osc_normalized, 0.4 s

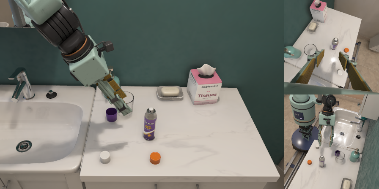R 556 487 199, 46 13 -88, 26 -97 -1, 68. Camera 596 -148 765, 3 76 -64, 100 -2 3

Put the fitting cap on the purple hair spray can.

[-0.160, 0.093, -0.131, 0.044, -0.125, 0.075, 0.23]
